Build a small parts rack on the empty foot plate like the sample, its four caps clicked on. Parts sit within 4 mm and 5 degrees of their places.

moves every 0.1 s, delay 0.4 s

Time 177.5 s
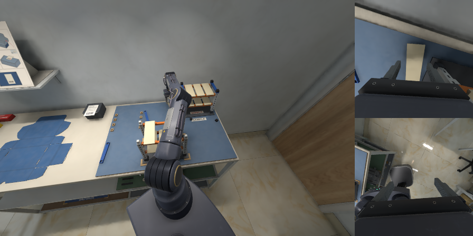C549 R628586234500600500561500421110e570536181 L487667438500600500595500532070e502595362 E553549

L500498498
hold
hold
L500498499
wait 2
L500505499
L501512499e503510502
L501517498
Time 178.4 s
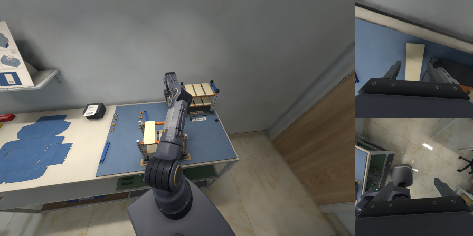C549 R628586234500600500561500421110e570536181 L487667438500600500595500532070e503594362 E553549

L501518498
L500515499
L499512499500500500473
L500507499
L500503499
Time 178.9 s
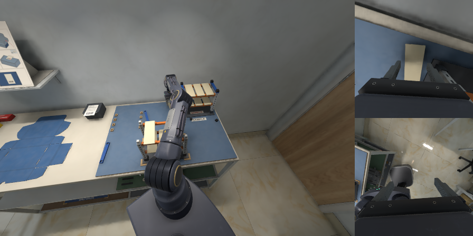C549 R628586234500600500561500421110e570536181 L487673438500600500595500532070e504598363 E553549

hold
hold
hold
hold
hold
